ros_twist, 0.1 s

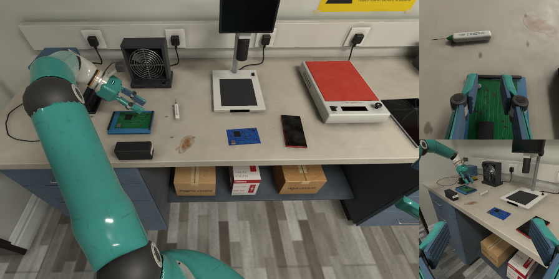R 505 -77 230, -1 100 -7, 100 1 1, 96. L 351 616 75, 49 -51 -71, -71 -70 1, 30. Camera 115 52 592, 45 43 -78, 69 -72 0

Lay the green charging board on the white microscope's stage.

right_twist: {linear: {x: 0.000, y: 0.000, z: 0.000}, angular: {x: 0.00, y: 0.00, z: 0.00}}
right_gripper: {position: 0.096}
left_twist: {linear: {x: -0.144, y: 0.112, z: -0.047}, angular: {x: 0.00, y: 0.00, z: 0.00}}
left_gripper: {position: 0.069}
